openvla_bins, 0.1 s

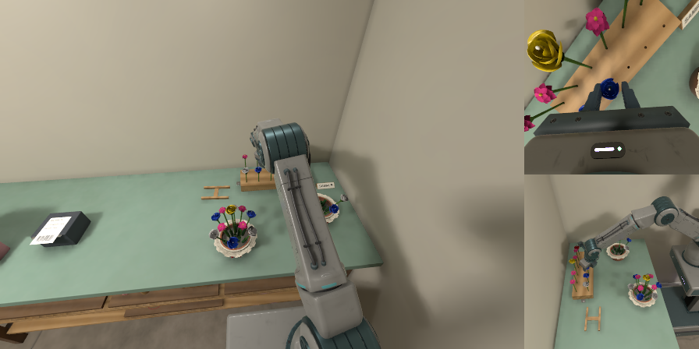R 44 -23 966, 21 52 83, 77 42 -47, 36. Base. Camera 736, 0 -75 -67

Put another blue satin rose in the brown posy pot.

128 117 118 128 128 128 69 128 128 128
